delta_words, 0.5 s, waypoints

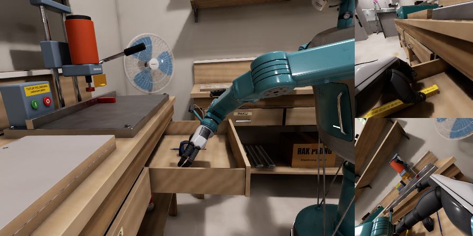R 214 167 988, -43 -5 -90, -89 -13 44, 96, tips 15 -12 123, 21 106 124, 4 106 125. L 2 331 666, -58 81 7, 12 0 99, 50, tips 15 -15 125, 21 -79 125, 4 -79 125. Camera 412, -1 26 97, 100 6 0

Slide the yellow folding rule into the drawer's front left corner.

R right 0 L right 10 down 40 away 4 tipaway 0 close 13t500496500i500505500m500505500
